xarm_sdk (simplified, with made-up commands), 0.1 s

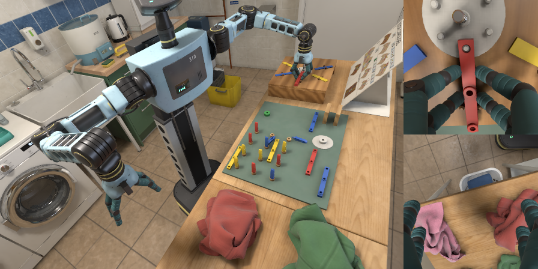R 361 -440 258, 0 0 -100, 0 100 0, 112, tips 19 -66 131, 19 66 131, -19 66 131, -19 -66 131. L 298 577 101, -2 -1 -100, 98 19 -2, 13, tips 18 12 130, 19 -18 131, -19 -15 131, -19 14 131. Base. Camera 796 -450 776, -62 40 -68, 67 71 -19
right.set_servo_cartesian([360.9, -440.1, 257.8, 180.0, -0.1, -180.0])
right.set_gripper_position(850)
right.move_thumb(18.6, -65.8, 131.2)
right.move_index(18.6, 65.7, 131.2)
right.move_middle(-18.6, 65.7, 131.2)
right.move_ring(-18.6, -65.7, 131.2)
left.set_servo_cartesian([297.6, 576.7, 100.6, -179.0, 0.2, 100.8])
left.set_gripper_position(99)
left.move_thumb(18.5, 11.6, 130.4)
left.move_index(18.6, -17.7, 131.4)
left.move_middle(-18.6, -14.9, 131.1)
left.move_ring(-18.6, 14.4, 130.9)
base.move(0.0, 0.0, 0.0)

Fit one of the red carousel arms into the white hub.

right.set_servo_cartesian([360.9, -439.8, 258.0, 180.0, 0.0, -180.0])
left.set_servo_cartesian([297.7, 576.8, 101.3, -179.0, 0.2, 100.8])
left.set_gripper_position(173)
left.move_thumb(18.5, 18.0, 130.4)
left.move_index(18.6, -22.6, 131.3)
left.move_middle(-18.6, -20.4, 131.0)
left.move_ring(-18.6, 19.9, 130.9)
